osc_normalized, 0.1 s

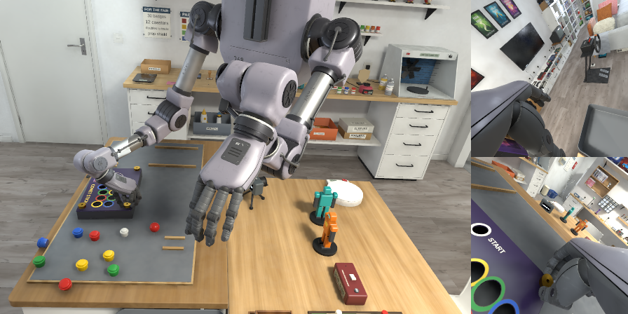R 341 -333 951, 0 0 -100, -80 60 0, 19, tips 15 29 124, 22 64 125, 5 63 124, -11 40 64, -27 38 58. L 589 256 1362, 0 0 -100, -100 0 0, 96, tips 15 12 123, 26 -105 124, 5 -106 125, -16 -106 122, -40 -102 103. Base. Camera 958 523 1723, -73 -48 -48, -58 81 7

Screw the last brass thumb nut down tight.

[0.001, 0.000, -0.002, 0.000, 0.000, -0.181, 0.91, 0.000, 0.000, 0.000, 0.000, 0.000, 0.000, 0.000, 0.000, 0.000, 0.000, 0.000, -0.007, 0.000, 0.000, 0.000, 0.000, 0.000, 0.000, 0.000, 0.000, 0.000, -1.00, 0.000, 0.000, 0.000, 0.000, 0.000, 0.000, 0.000, 0.000, 0.000, 0.000, 0.000, 0.000, 0.000, 0.000, 0.000, 0.000, 0.000, 0.000]
